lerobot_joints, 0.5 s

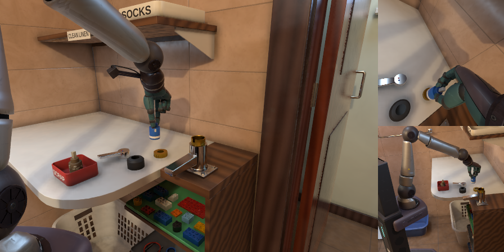R joints -1 16 -27 105 -134 -32 122, 543 -132 125, 3 1 -100, 100 2 3, 14, tips 15 30 124, 23 58 125, 6 59 125, -10 43 56, -22 42 51. Torso joints 566. Base. Camera -158 -273 327, 96 4 -29, 4 -100 -1
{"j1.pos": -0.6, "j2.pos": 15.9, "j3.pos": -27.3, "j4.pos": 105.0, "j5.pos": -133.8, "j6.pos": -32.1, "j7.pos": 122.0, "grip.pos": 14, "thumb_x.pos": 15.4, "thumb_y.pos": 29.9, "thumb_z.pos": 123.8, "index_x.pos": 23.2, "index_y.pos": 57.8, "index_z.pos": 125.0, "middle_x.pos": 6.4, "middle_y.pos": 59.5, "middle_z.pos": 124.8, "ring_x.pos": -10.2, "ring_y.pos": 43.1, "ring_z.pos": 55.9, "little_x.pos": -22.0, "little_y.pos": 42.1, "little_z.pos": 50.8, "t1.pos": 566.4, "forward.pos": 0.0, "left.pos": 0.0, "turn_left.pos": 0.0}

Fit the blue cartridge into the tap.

{"j1.pos": -30.5, "j2.pos": 14.2, "j3.pos": -66.8, "j4.pos": 106.4, "j5.pos": -160.9, "j6.pos": -29.8, "j7.pos": 172.7, "grip.pos": 1, "thumb_x.pos": 16.7, "thumb_y.pos": 49.2, "thumb_z.pos": 117.5, "index_x.pos": 21.4, "index_y.pos": 47.4, "index_z.pos": 121.1, "middle_x.pos": 6.1, "middle_y.pos": 50.2, "middle_z.pos": 120.5, "ring_x.pos": -10.3, "ring_y.pos": 43.4, "ring_z.pos": 55.8, "little_x.pos": -21.3, "little_y.pos": 41.3, "little_z.pos": 51.5, "t1.pos": 566.6, "forward.pos": 0.0, "left.pos": 0.0, "turn_left.pos": 0.0}
